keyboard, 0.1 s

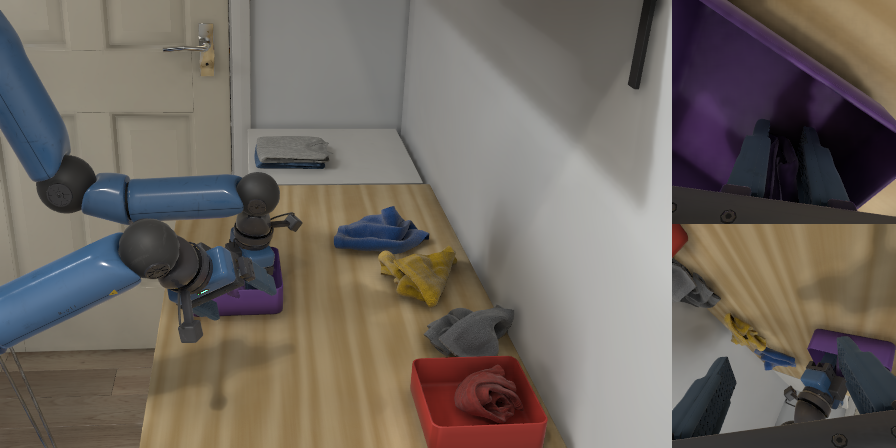R -121 638 1081, 44 66 61, -86 51 7, 89. L -138 787 1357, -11 97 21, 45 24 -86, 27. Base. Camera 1590, 1 43 90, 100 -3 0

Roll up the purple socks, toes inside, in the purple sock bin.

L> z8
